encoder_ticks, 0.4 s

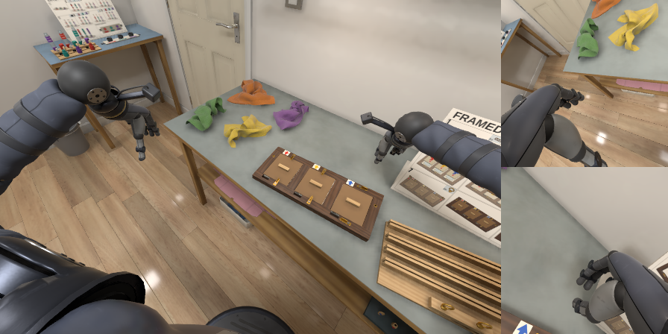R joints 83 29 -94 67 53 -61 65, 721 -211 115, 0 0 -100, 96 -26 0, 20, tips 15 29 124, 24 65 126, 6 64 126, -10 40 66, -21 39 60. L joints 1 74 16 123 63 -95 48, 422 436 228, -14 -6 -99, -90 -40 15, 96, tips 15 12 123, 21 -106 124, 4 -106 125, -13 -107 122, -28 -104 102. Torso joints 663. Base. Camera 122 27 611, 62 23 -75, 35 -94 0
2987,2382,977,2810,2654,1354,2788,20,15,29,124,24,65,126,6,64,126,-10,40,66,-21,39,60,2062,2890,2228,3443,2760,969,2592,96,15,12,123,21,-106,124,4,-106,125,-13,-107,122,-28,-104,102,663,0,0,2048

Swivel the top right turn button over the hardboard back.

2984,2372,977,2789,2660,1359,2777,20,15,29,124,24,65,126,6,64,126,-10,40,66,-21,39,59,2080,2901,2197,3433,2764,982,2597,96,15,12,123,21,-106,124,4,-106,125,-13,-107,122,-28,-104,102,663,-49,0,2042
